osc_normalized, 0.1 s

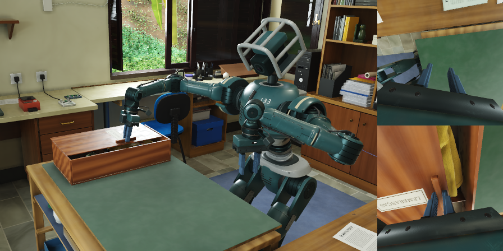R 519 -404 138, 19 -1 -98, 0 100 -1, 14. L 402 277 228, 0 0 -100, 94 -33 0, 38. Base. Camera 1230 1089 764, -55 -77 -32, -82 57 3

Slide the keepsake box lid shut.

[0.000, 0.039, 0.000, 0.000, 0.000, 0.000, 0.85, 0.000, 0.000, 0.000, 0.000, 0.000, 0.000, 0.30, 0.000, 0.000, 0.000]
